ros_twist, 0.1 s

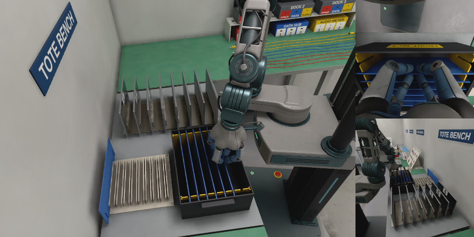R 299 203 107, 7 1 -100, 52 85 4, 16, tips 0 -18 157, 18 0 157, 0 17 157, -18 0 157. Base. Camera 347 710 795, 13 -70 -70, -99 -12 -7

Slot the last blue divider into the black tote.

twist: {linear: {x: 0.066, y: 0.016, z: 0.090}, angular: {x: 0.03, y: -0.09, z: -0.04}}
gripper: {position: 0.019}
thumb: {thumb_x: 0.000, thumb_y: 0.000, thumb_z: 0.000}
index: {index_x: 0.000, index_y: 0.000, index_z: 0.000}
middle: {middle_x: 0.000, middle_y: 0.000, middle_z: 0.000}
ring: {ring_x: 0.000, ring_y: 0.000, ring_z: 0.000}
cmd_vel: {linear: {x: 0.000, y: 0.000}, angular: {z: 0.00}}
